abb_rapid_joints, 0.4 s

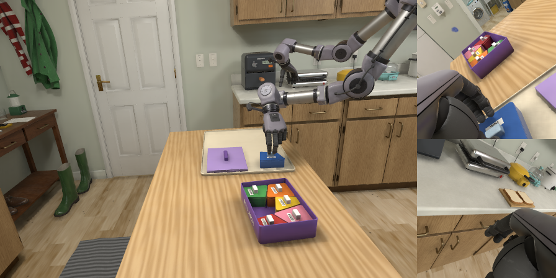R joints 40 16 62 154 104 -87, 585 -422 180, 5 -2 -100, -32 -95 0, 96, tips 15 -12 123, 26 105 124, 5 106 125, -16 106 122, -40 102 103. L joints 21 -2 60 -38 -101 118, 459 365 69, -4 6 -100, 46 -88 -7, 27, tips 15 -25 124, 22 -67 125, 5 -68 125, -11 -40 66, -27 -38 60. Torso joints 724. Base. Camera 209 1276 475, 46 -81 -36, -88 -47 -6
T_ROB_R: MoveAbsJ [39.7,15.8,62.4,154.2,104.4,-87.0], vmax, fine, tool0;
T_ROB_R: g_MoveTo 96.0;
T_ROB_R: Set_thumb [15.0,-12.1,123.1];
T_ROB_R: Set_index [25.9,105.4,124.4];
T_ROB_R: Set_middle [5.0,106.3,125.3];
T_ROB_R: Set_ring [-16.1,106.2,121.7];
T_ROB_R: Set_little [-39.7,102.0,103.2];
T_ROB_L: MoveAbsJ [21.4,-2.2,59.7,-38.0,-101.4,117.9], vmax, fine, tool0;
T_ROB_L: g_MoveTo 27.4;
T_ROB_L: Set_thumb [15.0,-25.3,124.0];
T_ROB_L: Set_index [22.3,-67.2,125.3];
T_ROB_L: Set_middle [5.0,-68.1,125.0];
T_ROB_L: Set_ring [-11.3,-40.0,65.9];
T_ROB_L: Set_little [-27.1,-37.8,59.5];
Set_torso [724.0];
Set_base [0.0,0.0,0.0];

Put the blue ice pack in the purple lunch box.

T_ROB_L: MoveAbsJ [21.7,-2.1,56.7,-37.6,-99.2,119.5], vmax, fine, tool0;
T_ROB_L: g_MoveTo 16.0;
T_ROB_L: Set_thumb [15.0,-29.2,124.0];
T_ROB_L: Set_index [22.0,-59.3,125.3];
T_ROB_L: Set_middle [5.0,-60.7,125.0];
T_ROB_L: Set_ring [-11.3,-39.9,66.0];
T_ROB_L: Set_little [-27.4,-37.8,58.8];
Set_base [0.0,-0.1,0.0];
